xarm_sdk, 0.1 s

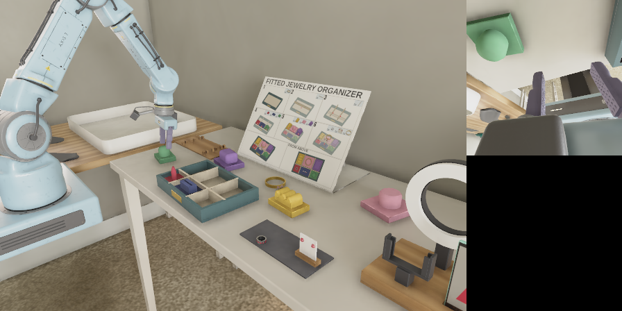R 469 72 101, -14 2 -99, -17 -99 0, 54. Camera -28 -949 481, 57 73 -37, 78 -63 -5
arm.set_servo_cartesian([468.9, 71.7, 100.7, 180.0, 8.3, -9.8])
arm.set_gripper_position(638)

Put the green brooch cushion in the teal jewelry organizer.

arm.set_servo_cartesian([483.0, 129.8, 96.8, 180.3, 3.0, -11.7])
